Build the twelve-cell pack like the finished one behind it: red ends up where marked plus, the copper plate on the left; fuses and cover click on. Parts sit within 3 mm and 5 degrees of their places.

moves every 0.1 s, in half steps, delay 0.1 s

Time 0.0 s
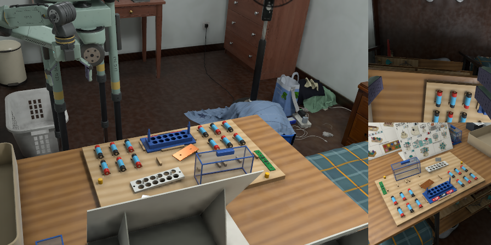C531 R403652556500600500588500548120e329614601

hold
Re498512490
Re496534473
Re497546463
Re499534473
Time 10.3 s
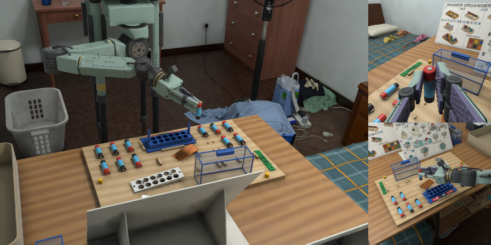C531 R515662544582525448447500416017e379648595

R471518489501452498500
R470528488501450498500e550356503
R467544496500452500500e543430485
R470568510501462503500e521500475
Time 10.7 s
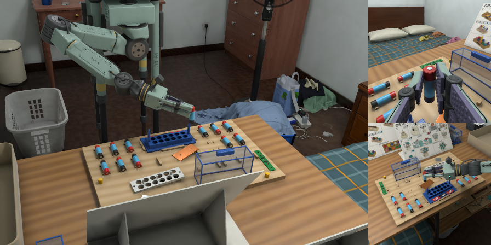C531 R508667542595523481480500402017e380621603

R478576519502476501500e503532476
R490564520e494536487
R498540515
R498516506499500502500
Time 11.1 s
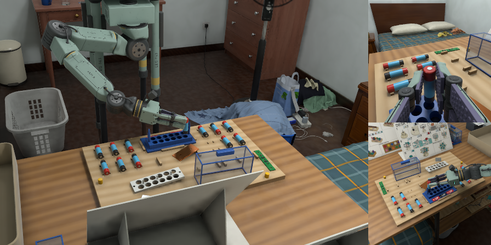C531 R504682546597523495495501400017e382625598

hold
R501500498
hold
hold
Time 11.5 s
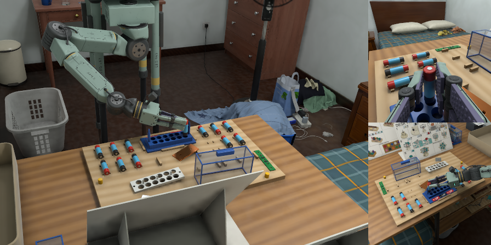C531 R504683546597524495495500400017e381626598

R499500497
R500502496
R501504498
R500506500
R500508500
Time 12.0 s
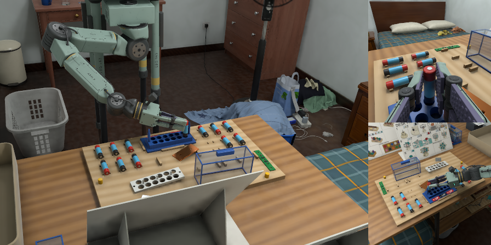C531 R504683546597524495495500400017e382627598

R500510500
R502512501
R500512500
R500512500
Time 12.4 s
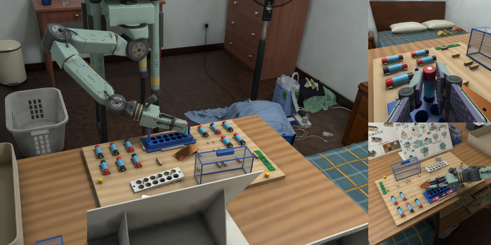C531 R505686546597524495495500400017e381629597

R500510500
R500510500
R500510500
hold
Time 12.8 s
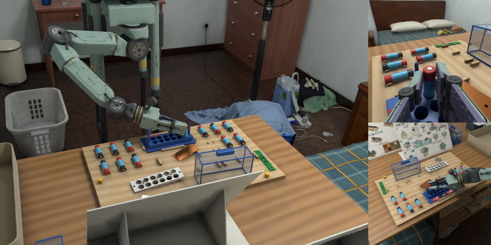C531 R504688546597524495495500400017e381631597

hold
hold
R500500500498500499510
R496498500498500499506
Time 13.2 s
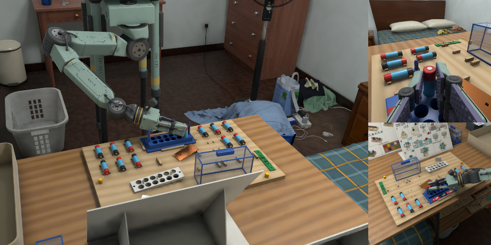C531 R504689546597524495495500400017e381631596

R472480503
R451460507499500502500e483448541
R458442511491492506500e497428538
R481438514483480513500e510434525
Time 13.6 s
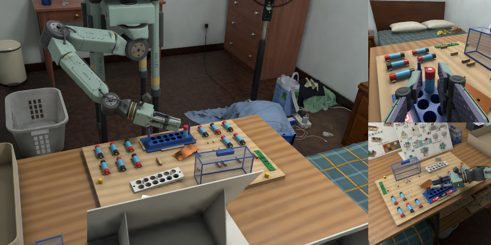C531 R497683547597525495495498400023e379627601

R513454513471468520500e523458498
R538474507462462526500e537474471
R555484506458458528500e549482456
R560492507460458529500e554486452
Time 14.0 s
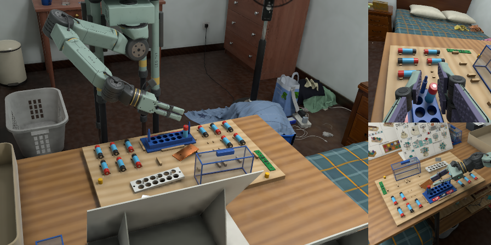C531 R502674549591540510521477405023e383616602

R562494506458458528500e560488450
R562498506460460526500e562492451
R564502507460460529500e570496450
R567504507457458530500e574498450
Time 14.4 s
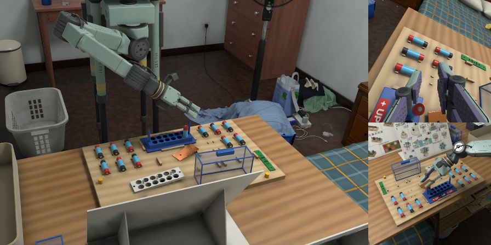C531 R515673551575563521555459427023e396614591

R567506507458458528500e580502452
R566508508458460528500e583506455
R567510510458460528500e589510457
R566514508458460528500e592516459
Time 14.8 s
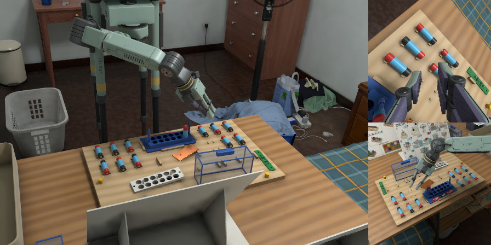C531 R530674553552583518582457463023e414614580

R566518508458460528500e597524462
R567520510458458528500e601528467
R567524510458458528500e606528475
R565528510458460528500e605526484
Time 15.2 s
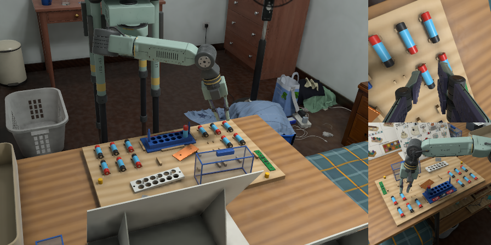C531 R544678554529596503596471503023e435619572

R557534510460462526500e599518494
R553540510462462526500
R541546507471470520500
R524544503481482512500
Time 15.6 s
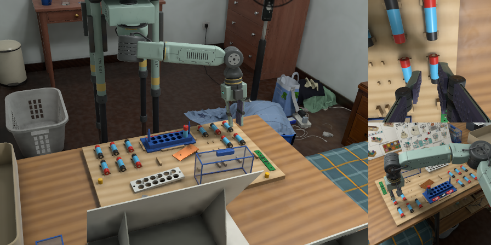C531 R555685556514598484594492532023e457623570

R508528503
hold
R500500500
hold
R500502500
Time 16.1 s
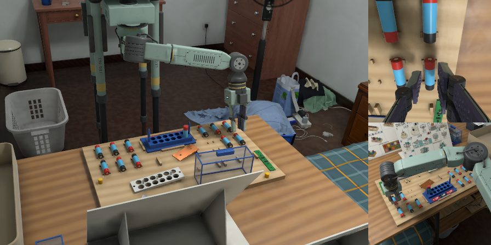C531 R559691557510597477592500540023e462624571

R501510498500498500500
R500518496
R502522497
R500522500
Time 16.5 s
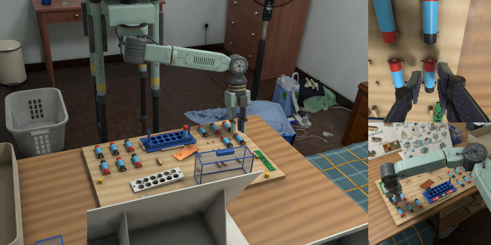C531 R559693557510597477591500541023e463625571

R499522502
R500520500
hold
R500502500500500500489
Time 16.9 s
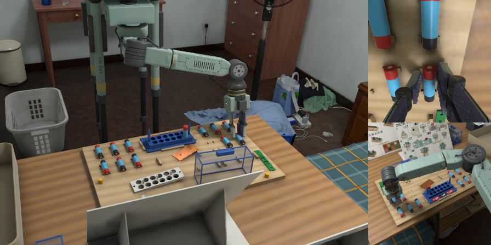C531 R559698557510597477591500541023e463627570

hold
hold
hold
hold
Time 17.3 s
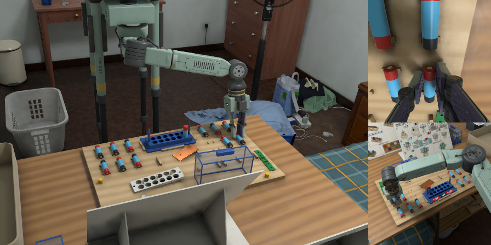C531 R559698557510597477591500541018e463627570

hold
R500498500
R500490500
R500476500501502498500
R494450501507510493500
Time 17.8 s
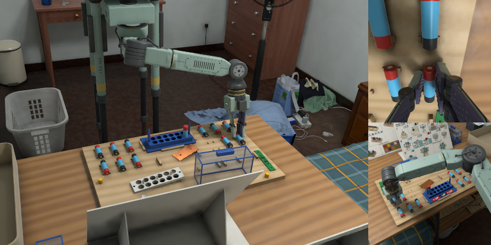C531 R559697557511597477591500541017e463627570

R485428505517522485500
R471424508525532476500
R461430509531538470500
R454444509535542468500
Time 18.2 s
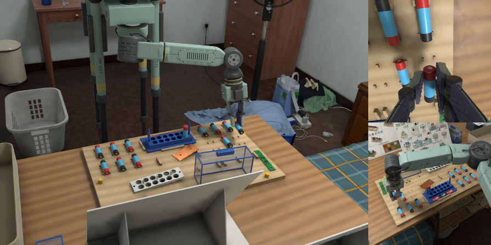C531 R556684558518597485595486526017e454623570

R450454508536544469500
R445462505536544469500
R442468506536542469500
R440474505535542468500
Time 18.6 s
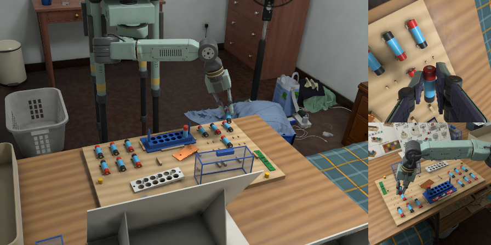C531 R545673559539592500591461488017e432626570

R440478502535544468500
R439482499535542468500
R439486499535542468500
R438492496535542468500
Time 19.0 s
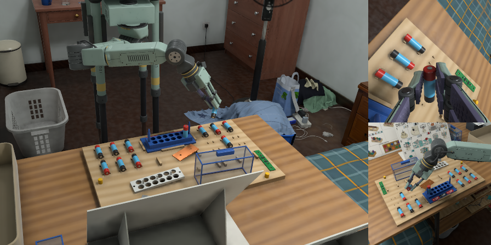C531 R532668560562578506570449449017e407636575

R437496495535542468500
R437500495535542468500
R437504495535542468500
R440510493534542469500
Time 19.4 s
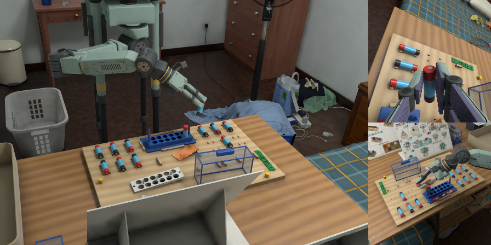C531 R518667559580559501535454419017e385650588

R443516492534542469500e436548583
R447522490534542469500e441544586
R453530489534542469500e453538582
R463542484534542469500e462522571
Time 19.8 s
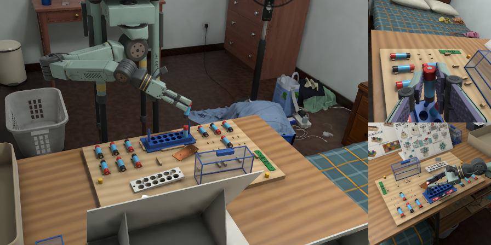C531 R505670557590540486497473404017e371661606

R478550482531540470500e474494548
R499550483522526481500
R515542488511512490500e508490484
R515526491e506496483
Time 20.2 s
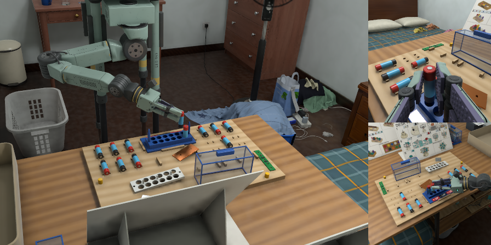C531 R500678554591527469469496405017e365663616

Re505500492
R498500499
hold
hold
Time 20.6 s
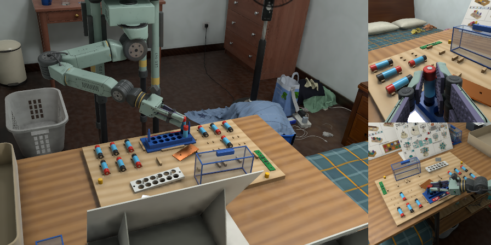C531 R503683552591526467466500406017e366663614

hold
R500502500
R499506502501502498500
R497508501
R499510502
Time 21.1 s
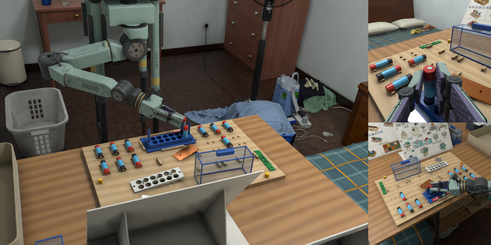C531 R502684553591525467465500406017e366663614

R500512500
R500512500
R500512500
R500512500
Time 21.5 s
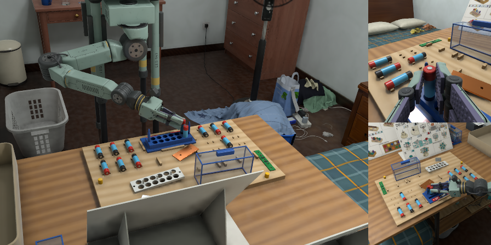C531 R502686553591525467465500406017e366665615

R500512500
R500510500
R500506500
hold
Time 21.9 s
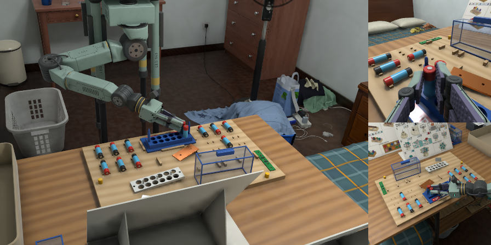C531 R502689553591525467465500406017e367666615

hold
R500500500500500500510
R500500500498500499506
hold
